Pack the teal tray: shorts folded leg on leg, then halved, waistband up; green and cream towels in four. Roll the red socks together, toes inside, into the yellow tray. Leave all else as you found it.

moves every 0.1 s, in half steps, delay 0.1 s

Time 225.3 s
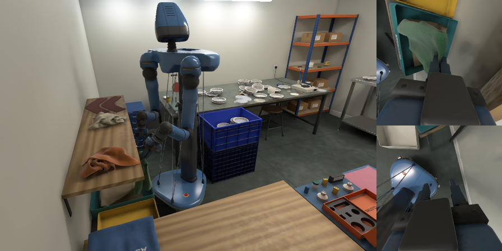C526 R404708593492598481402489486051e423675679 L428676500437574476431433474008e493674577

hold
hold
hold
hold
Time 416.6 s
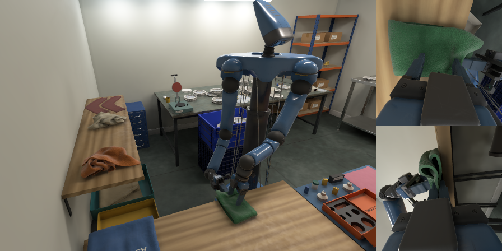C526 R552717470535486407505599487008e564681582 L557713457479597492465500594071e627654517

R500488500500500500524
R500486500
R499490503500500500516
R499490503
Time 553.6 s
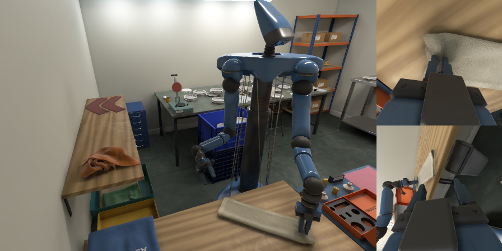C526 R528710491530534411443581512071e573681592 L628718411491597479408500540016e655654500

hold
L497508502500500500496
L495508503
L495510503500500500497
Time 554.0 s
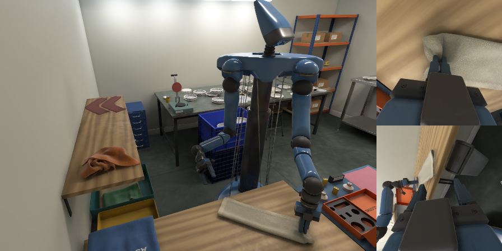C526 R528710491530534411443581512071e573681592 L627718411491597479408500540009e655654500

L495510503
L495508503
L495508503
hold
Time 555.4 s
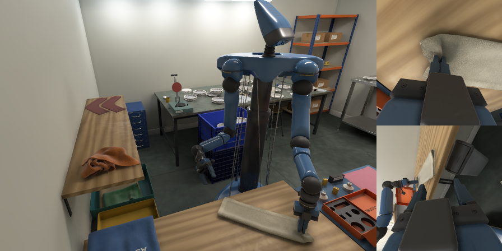C526 R528710491530534411443581512071e573681592 L626717411491597479408500540006e654655500

L489458505503498501500
L485452507
L482452509500500500500
L480458510
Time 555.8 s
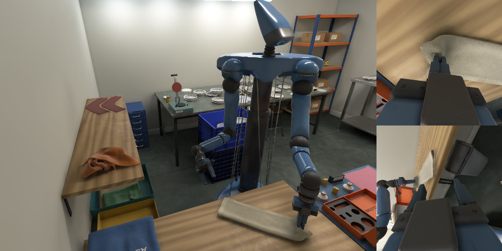C526 R528710491530534411443581512071e573681592 L624709412491598480408499539006e653655500

L478460510
L473460510
L473464513
L477472512
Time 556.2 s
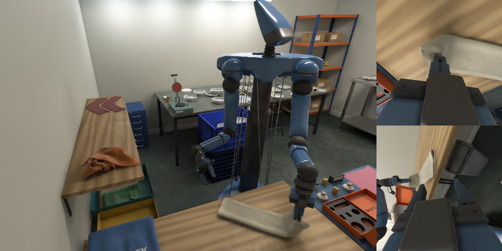C526 R528710491530535411443581513071e573681592 L618700415491597480408500539006e651654501

L484480508
L491490504
hold
hold
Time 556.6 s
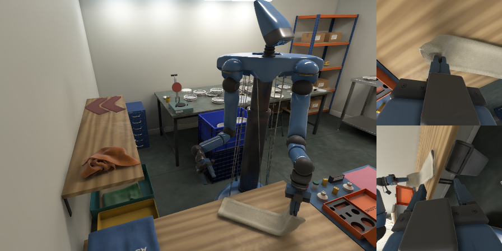C526 R528710491530534411443581512071e573681592 L615695416491597480408500539006e649654501

hold
L495492503
L488482508
L479474511
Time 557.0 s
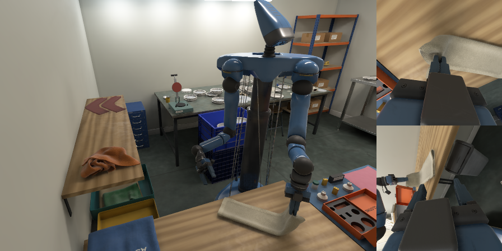C526 R528710491530535411443581513071e573681592 L614694417491598480408500539006e649654501

L473468513
L466468514
L465472515
L463478517
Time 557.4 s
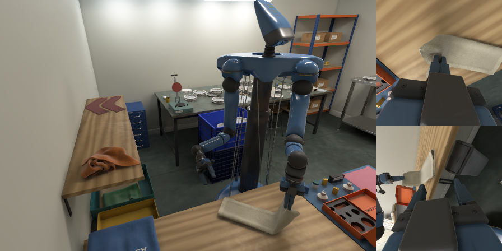C526 R528710491530534411443581512071e573681592 L607688420491597480408500539006e646653501

L462482519
L460484519
L458486520
L458488520
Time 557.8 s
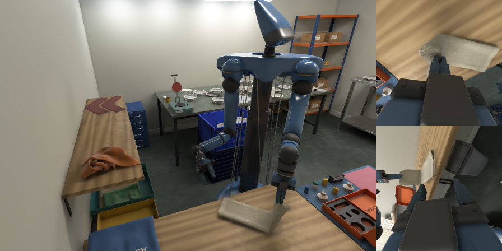C526 R528710491530535411443581513071e573681592 L598684423491597480408500539006e641651502

L458490520
L458492520
L458496520
L458502520
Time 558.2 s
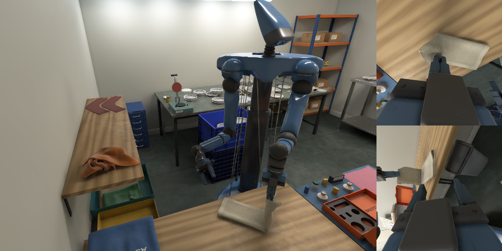C526 R528710491530535411443581513071e573681592 L589682428491598480408500539006e636650503

L458508520
L458512520
L460514519
L461516518
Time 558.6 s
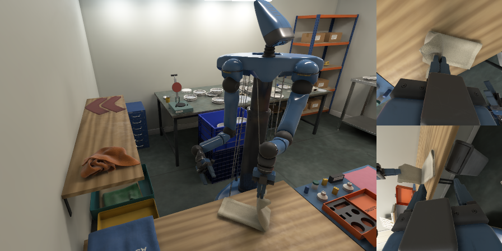C526 R528710491530535411443581513071e573681592 L579684432491598480408500539006e631648505

L461520518
L461522518
L464524518
L466526517
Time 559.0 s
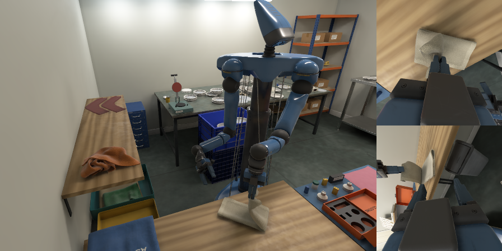C526 R528710491530535411443581513071e573681592 L571689436491598480408500539006e627647507

L466528514
L471532514
L473534513
L471534514
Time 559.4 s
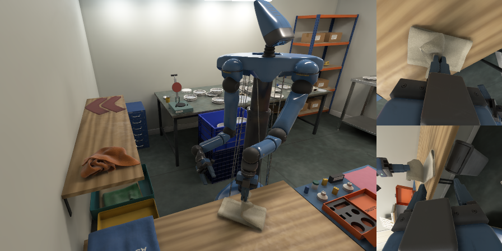C526 R528710491530535411443581513071e573681592 L564696439491598480408500539006e624646509

L473534513
L474536512
L474534512
L480528510
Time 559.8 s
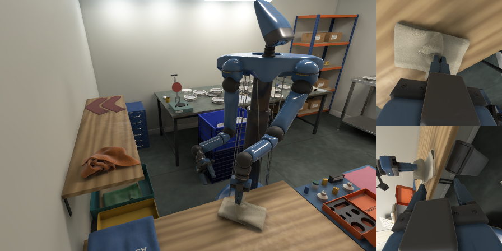C526 R528710491530535411443581513071e573681592 L558704441491598480408500539006e620643509

L488520508
L495510503
hold
L500500500
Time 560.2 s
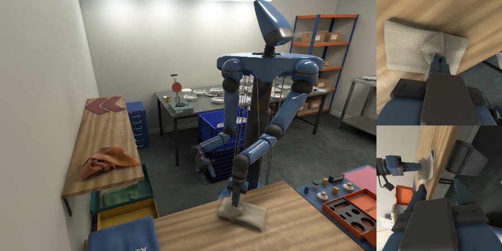C526 R528710491530535411443581513071e573681592 L555708443491598480408500539006e618640509

hold
hold
R501500502498500497500
R502504503497502492500 L498500501
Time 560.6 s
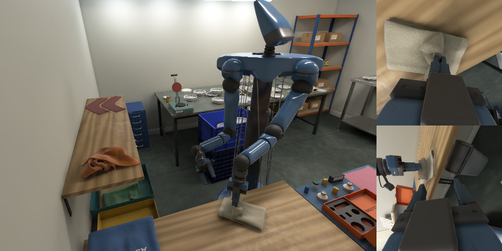C526 R528710491530534411443582512071e573681592 L555708443491598480408500539006e618640509

R505508504498502489500 L498502501
R506510506499502487503 L500502500498500501500
R506510506497504485500 L501502502
R505510504497504485500 L501502502
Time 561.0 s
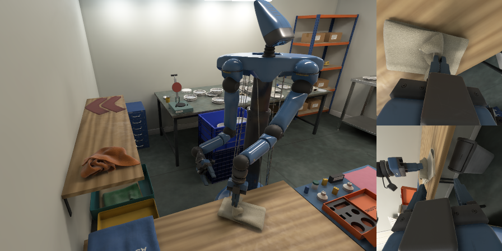C526 R529712492531530410451587512071e573681592 L555708443491597479408500539006e618640509

R505510504497504485500 L498502501497500499500
R505510504497504485504 L498504501
R506510506497502485500
R506510506497502485500 L500502500
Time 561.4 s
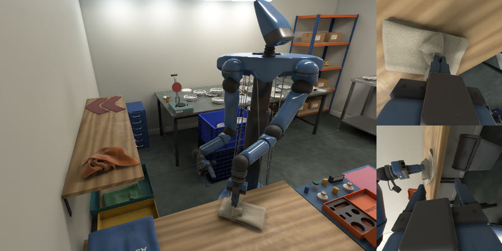C526 R530714493532525408462592512075e574681592 L555709443491597478408500539006e618641510

R505508504497502488500 L500502500
R504506502499502491500
hold
hold
